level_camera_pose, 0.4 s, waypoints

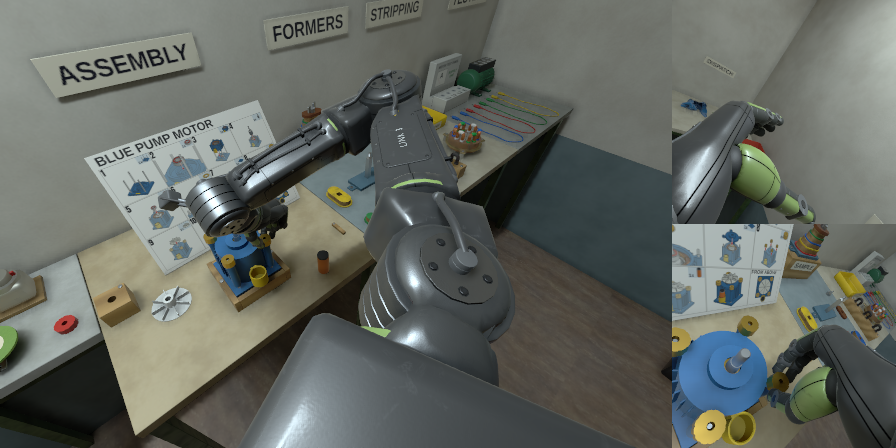R -150 457 410, 0 100 5, 23 -5 97, 15, tips 16 32 124, 23 63 125, 5 61 125, -10 43 56, -22 42 51. L -516 9 -209, -75 16 64, 66 29 70, 96, tips 15 12 123, 21 -106 124, 4 -106 125, -13 -107 122, -28 -104 102. Base. Head -65 45. Camera 1420, 0 71 70, 100 0 0
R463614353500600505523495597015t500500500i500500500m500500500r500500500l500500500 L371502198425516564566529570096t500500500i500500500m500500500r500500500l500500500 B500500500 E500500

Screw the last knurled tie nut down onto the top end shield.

R462614353502600503546497589000t503528488i497483494m501488494 L371502198425516564566529569096
